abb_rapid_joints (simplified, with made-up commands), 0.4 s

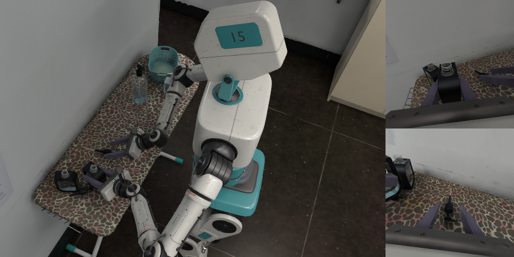R joints 50 17 -103 94 -9 -74 -79, 514 -15 736, 82 8 -57, 10 -100 0, 60. L joints 25 53 -69 112 -29 -35 -95, 519 158 801, 85 -34 -41, -37 -93 0, 45. Torso joints 362. Base. Camera 48 920 2207, 8 -62 -78, -96 -25 10
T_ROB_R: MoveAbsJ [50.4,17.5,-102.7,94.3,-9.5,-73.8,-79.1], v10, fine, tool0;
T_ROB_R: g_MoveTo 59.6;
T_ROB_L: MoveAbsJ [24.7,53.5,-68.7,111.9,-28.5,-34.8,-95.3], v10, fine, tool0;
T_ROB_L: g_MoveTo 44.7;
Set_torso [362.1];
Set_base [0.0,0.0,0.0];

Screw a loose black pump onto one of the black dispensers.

T_ROB_R: MoveAbsJ [49.8,15.8,-102.7,88.7,-9.8,-70.1,-78.4], v60, fine, tool0;
T_ROB_R: g_MoveTo 19.5;
T_ROB_L: MoveAbsJ [24.7,53.5,-68.7,111.9,-28.6,-34.8,-95.3], v10, fine, tool0;
T_ROB_L: g_MoveTo 34.8;
